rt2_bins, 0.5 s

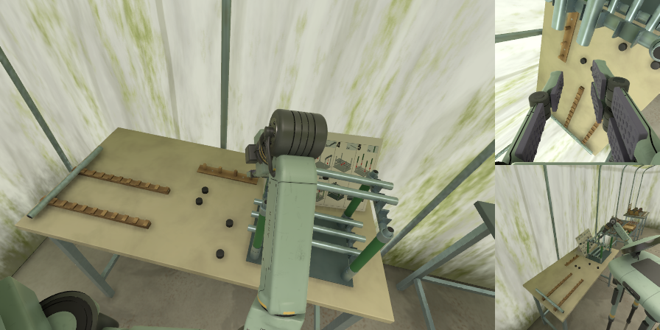R 697 -36 379, 35 47 -81, -53 -62 -59, 32. Base. Camera 348 -272 781, 57 43 -70, 67 -74 9

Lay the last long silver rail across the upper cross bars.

0 85 207 103 119 135 172 188 128 128 128
